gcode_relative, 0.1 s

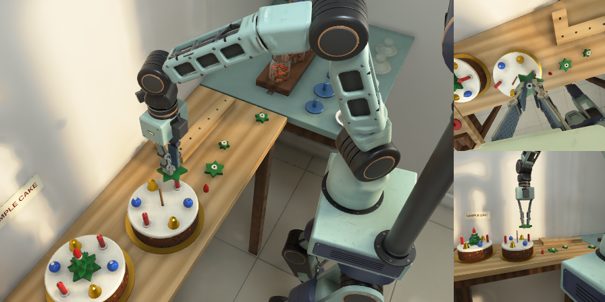R 464 100 187, 0 0 -100, -25 -97 0, 15. Camera 130 708 1018, 20 -63 -75, -95 -31 1

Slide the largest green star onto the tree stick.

G91 G1 X4.4 Y12.7 Z-1.2 A0.2 B-0.1 C0.0 S11.7
